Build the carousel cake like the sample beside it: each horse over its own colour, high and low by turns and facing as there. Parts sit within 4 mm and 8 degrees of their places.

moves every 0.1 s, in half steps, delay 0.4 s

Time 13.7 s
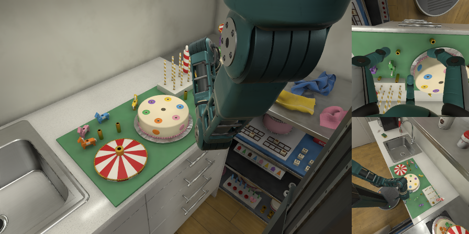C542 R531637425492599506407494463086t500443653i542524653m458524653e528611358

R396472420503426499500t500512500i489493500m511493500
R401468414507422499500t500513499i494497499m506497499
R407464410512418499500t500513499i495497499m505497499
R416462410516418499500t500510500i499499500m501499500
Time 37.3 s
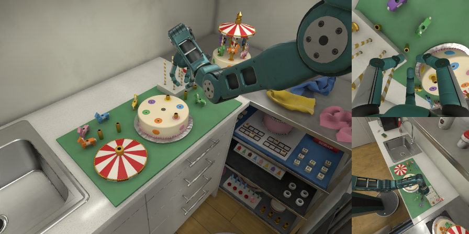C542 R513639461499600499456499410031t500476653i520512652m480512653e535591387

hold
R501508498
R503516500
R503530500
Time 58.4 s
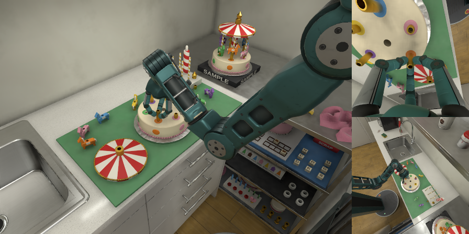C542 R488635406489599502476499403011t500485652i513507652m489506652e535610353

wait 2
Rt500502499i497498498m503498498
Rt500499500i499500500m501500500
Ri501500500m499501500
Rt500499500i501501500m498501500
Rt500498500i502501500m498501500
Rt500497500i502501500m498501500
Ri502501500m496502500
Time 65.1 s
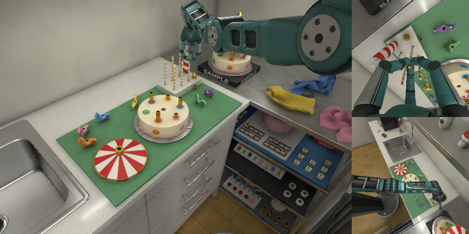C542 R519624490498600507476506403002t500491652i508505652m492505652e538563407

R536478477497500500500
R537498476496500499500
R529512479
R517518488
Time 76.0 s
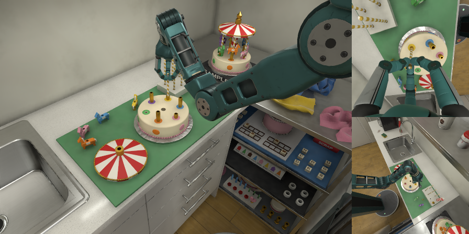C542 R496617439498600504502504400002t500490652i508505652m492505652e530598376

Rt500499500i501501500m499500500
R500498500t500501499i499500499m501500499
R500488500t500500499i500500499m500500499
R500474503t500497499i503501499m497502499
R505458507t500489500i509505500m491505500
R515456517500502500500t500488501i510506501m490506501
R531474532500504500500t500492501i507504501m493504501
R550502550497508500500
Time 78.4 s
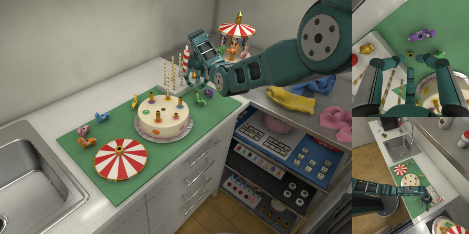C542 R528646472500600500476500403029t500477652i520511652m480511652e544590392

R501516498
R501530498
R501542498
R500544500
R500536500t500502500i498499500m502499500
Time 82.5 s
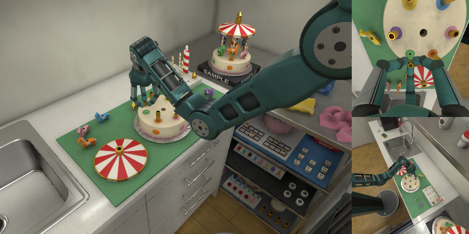C542 R475634418501600500528499404011t500487652i512507652m487508652e526603362

R502504501i494499498m507495496
Ri494499498m507495496
Rt500503499i494498497m507495496
Ri494498497m507495496
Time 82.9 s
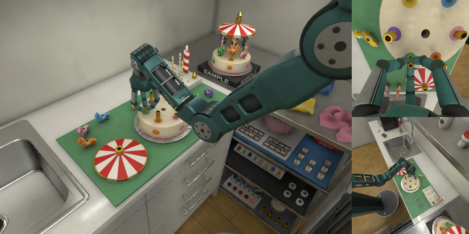C542 R475637418500600500527500404011t500487652i512507652m487508652e527604362

Ri494499497m507495496
Ri494499497m507495496
R500504503i494499497m507495496
R500506503496500499500i494499498m507495496
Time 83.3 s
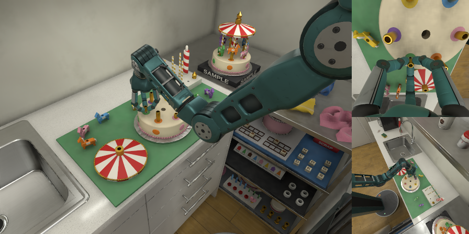C542 R475638418500600500527500404011t500487652i512507652m487508652e527604361

R500510503i494499498m507495496
R502508501i494499498m507495496
R500508500i494499497m507495496
R500504500i494499497m507495496
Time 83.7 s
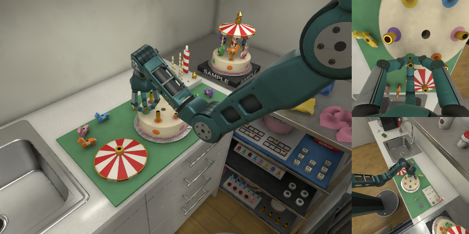C542 R475638418500600500527500404011t500487652i512507652m487507652e527604361

Ri494499497m507495496
Ri495499498m507495496
Ri495499498m507495496
Ri495499498m507495496
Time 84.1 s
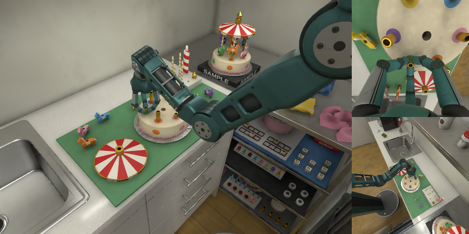C542 R476640418500600498527498404011t500487652i512507652m487507652e527604362

Ri495499498m507495496
Ri495499498m507495496
Rt500503499i496499499m505496497
Rt500501499i499500499m502499499
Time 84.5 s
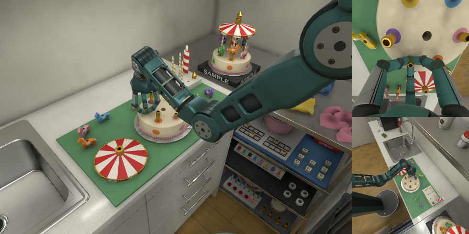C542 R476640418500600498527498404011t500487652i512507652m487507652e527604362

Rt500499500i501500500m499500500
Rt500498500
Rt500498500i502501500m499501500
Rt500497500i502501500m498501500
Ri502501500
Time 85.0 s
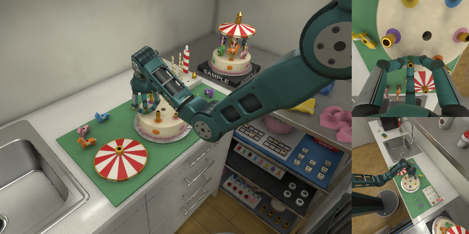C542 R476640418500600498527498404011t500487652i512507652m487508652e527604362

Rt500497500
Rt500497500i503501500m498501500
R500492500t500497500
R500482500t500497500i503502500m498501500
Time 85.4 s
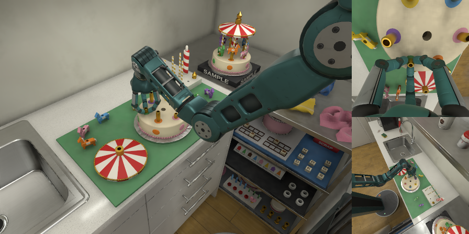C542 R476640419500600498527498404015t500485652i514508652m485508652e527604362

R494474508500498500500t500493500i506504500m494503500
R488472519501498498500
R477474538504496498500
R465478557504492498500
R452478577507488498500
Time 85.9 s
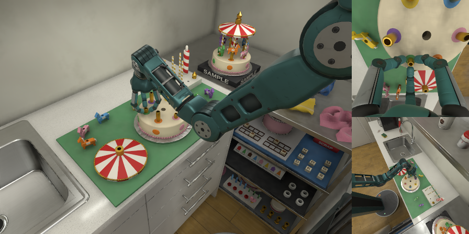C542 R476639419500600498527498404024t500480652i517510652m483510652e527604362

R445480586508488496500
R447482583508490496500
R454486571507490498500
R468490551
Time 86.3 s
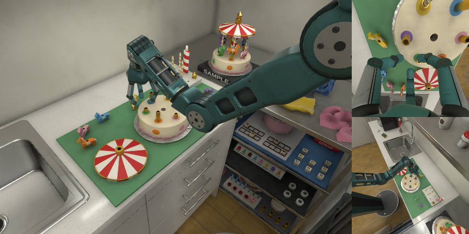C542 R471634425502600500531499405035t500474652i522513652m477513652e522598368

R480494532
R492498517
hold
R500500500
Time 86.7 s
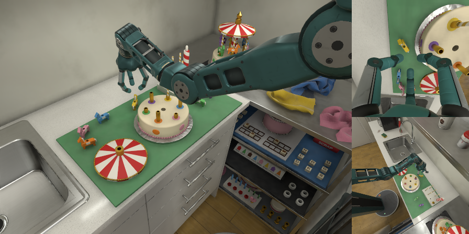C542 R462630440504600504537502407036t500474652i523513652m477513652e513583378

hold
R498502499
R500512500e500510500
R500526500e500528500
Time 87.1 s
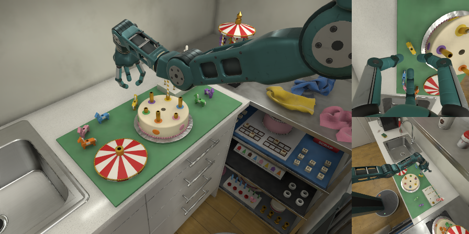C542 R458629446504600505539503408036t500474652i523513652m477513652e510577382

R500542500e500544500
R500550500e500550500
R500552500e500548500
R500546500e500546500
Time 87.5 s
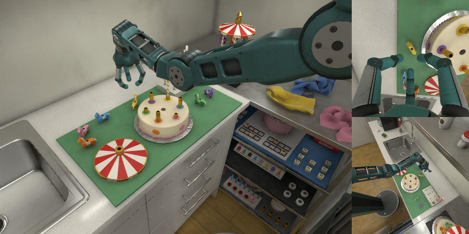C542 R458630446504600505539504408036t500474652i523513652m477513652e510578382

R500532500e500538500
R500514500
hold
hold
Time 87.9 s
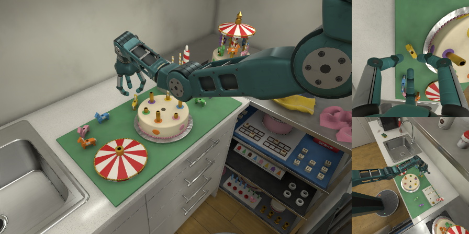C542 R458638446504600505539503408036t500474652i523513652m477513652e510587382

hold
hold
R500512500501498498500
R503528500
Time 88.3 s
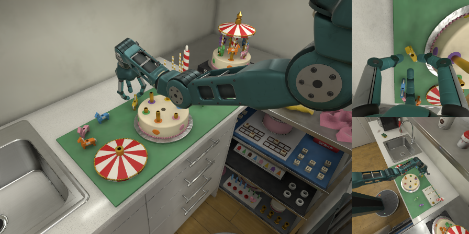C542 R458644446504600505539504408036t500474652i523513652m477513652e510592382

R503544500
R503552500t500502500i498499500m502499500
R500542500t500504500i497498500m504498500
R500528500t500504500i497498500m504498500
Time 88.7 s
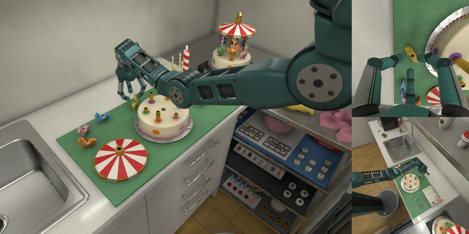C542 R458644447504600506539504408036t500474652i523513652m477513652e510592382

Rt500504500i496498500m504497500
Rt500504500i496498500m504497500
Rt500504500m504497500
Rt500504500i501500500m505497500
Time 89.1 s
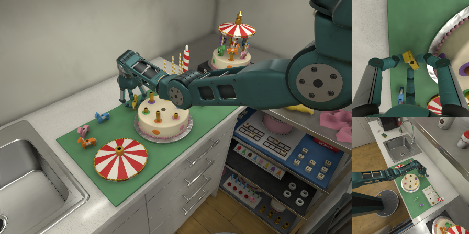C542 R459654446505600506540504408031t500476652i521512652m480512652e511592381

Rt500505500m500500499
Rt500505500
Rt500505500m498501500
Rt500501499i496498498m504498499
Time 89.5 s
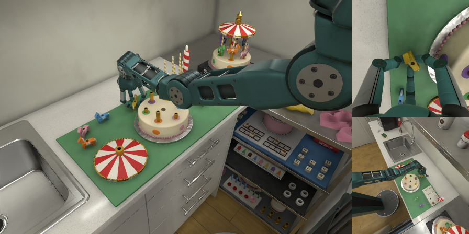C542 R458655446504600506540504408023t500481652i518511653m484509653e511592381

Rt500503498i491495496m508495497
hold
Rt500503498
R500492500m504498498e500490500
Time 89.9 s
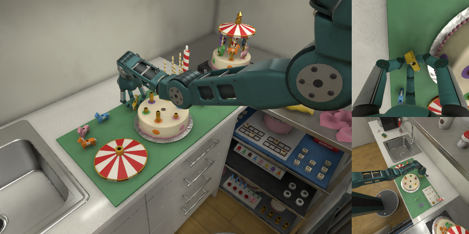C542 R458655446504600506540504408021t500486653i520511653m484509652e511592381

R500476500e500474500
R500458500i493496497e500460500
R500444500e500456500
R501444498e500458500
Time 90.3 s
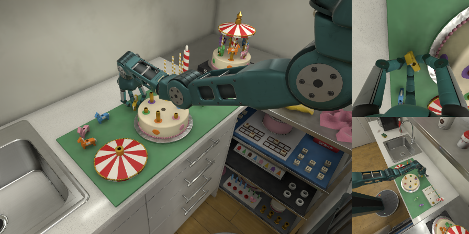C542 R458655446504600506540504408016t500487651i519511652m487507651e511592381

R501452498i493495497e500458500
R500456500i493495497m504499498e500456500
R500458500i493495497m504499498e500456500
R500462500i493495497m504499498e499454502
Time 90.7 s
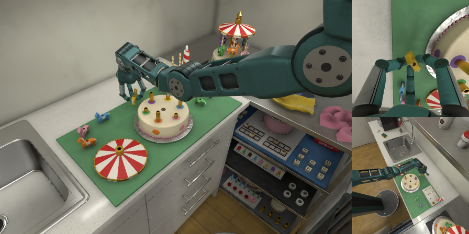C542 R458646447504600506540504408016t500487651i519511652m487507651e511586381

R501476498i493495497m504499498e499460502
R500490500i493495497m504499499
Ri493495497m504500499
Ri493494497m504500499
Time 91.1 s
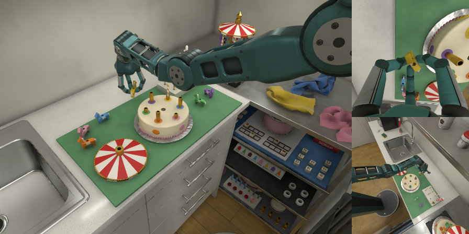C542 R458638446504600506540504408016t500487651i519511652m487507651e511577381

Rt501502500i493494497m504500499
Rt501502500i493494497m504500499
R501494498500502500500i493494497m505500499
R504486498500508500500t501502499i493494497m505500498
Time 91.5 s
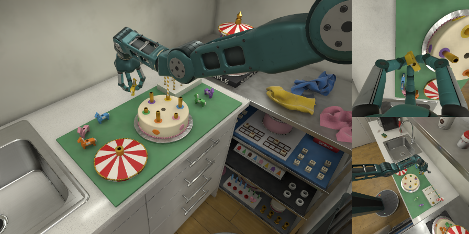C542 R459635446505600506540504408016t500487651i519511652m487507651e511572381

R508478499502520501500t501502499i493494497m505500498
R512476497503538502500t501502499i493494497m505500498
R515476494502554504500t501502499i493494497m504500499
R517476495503570505500t501502499i493494497m504501499
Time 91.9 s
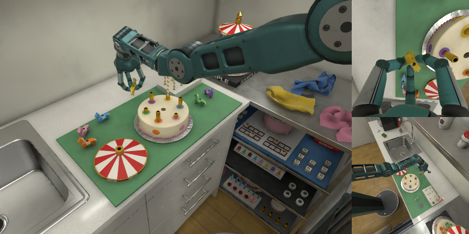C542 R459634446505600506539504408016t500487652i519511652m487507652e511572381

R518474496503580505500t501502499i493494497m505501499
R518478496503586505500t501502499i493494496m505501498
R518478496505586509500t501502499i493493496m505501498
R519478495509586512500i493493496m505501498
